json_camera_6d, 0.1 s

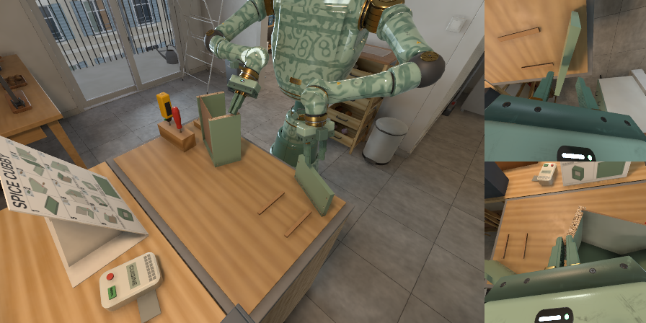R -34 -186 852, -42 91 4, -81 -40 43, 6. L 245 -12 787, 11 90 43, 95 -23 23, 44. Base. Camera 704, -1 -73 -68
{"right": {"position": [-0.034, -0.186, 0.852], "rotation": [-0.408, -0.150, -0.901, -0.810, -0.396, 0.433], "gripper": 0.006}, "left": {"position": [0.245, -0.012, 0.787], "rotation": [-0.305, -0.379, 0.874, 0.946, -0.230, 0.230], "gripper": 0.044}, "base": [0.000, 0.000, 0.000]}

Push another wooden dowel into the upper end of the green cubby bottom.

{"right": {"position": [-0.034, -0.177, 0.860], "rotation": [-0.419, -0.121, -0.900, -0.811, -0.396, 0.431], "gripper": 0.000}, "left": {"position": [0.244, -0.010, 0.786], "rotation": [-0.304, -0.380, 0.873, 0.946, -0.232, 0.229], "gripper": 0.044}, "base": [0.000, 0.000, 0.000]}
